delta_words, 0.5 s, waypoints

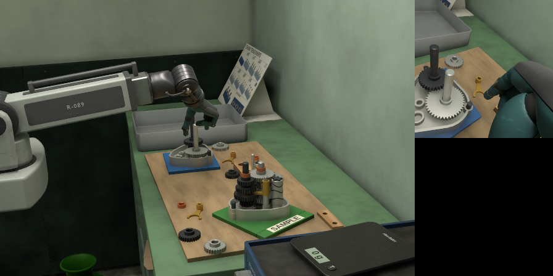R -55 529 1721, -25 94 24, 75 3 66, 42, tips 15 5 122, 15 89 122, 6 36 86, -9 31 79, -18 32 70. Base. Camera 695, -1 31 95, 100 4 0

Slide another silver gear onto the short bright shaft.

R right 20 down 26 near 191 cw 9 tipleft 1t500500500i500500501m500500499r500500499l500500500 B500500500
